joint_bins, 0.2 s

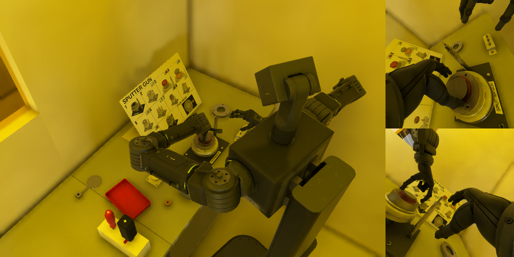R joints 5 80 -65 127 -86 -48 137, 390 -232 153, 70 31 -64, 59 25 77, 72, tips 12 -3 105, 20 81 105, 5 82 105, -9 34 55, -18 33 50. L joints 77 16 -105 101 42 -50 59, 456 -94 120, -1 -1 -100, -70 72 0, 65, tips 13 -1 105, 20 -78 106, 6 -78 105, -8 -34 56, -18 -33 50. Torso joints 846. Base. Camera -237 588 1249, 50 -44 -75, -66 -75 0

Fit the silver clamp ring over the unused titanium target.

128 128 128 128 128 128 128 227 128 128 128 128 128 128 128 128 128 128 128 128 128 128 128 130 128 126 128 128 129 130 204 128 128 128 128 128 128 128 128 128 128 128 128 128 128 128 128 128 128 128
